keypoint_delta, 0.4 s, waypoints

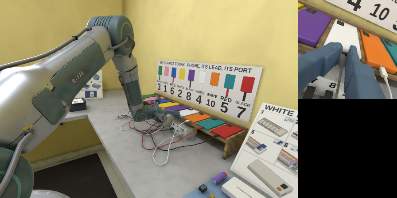R 172 311 776, 85 21 48, 51 -12 -85, 10. Base. Camera 426, 1 28 96, 100 -4 0

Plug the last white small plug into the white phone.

R504495504502508493497508501 B500500500
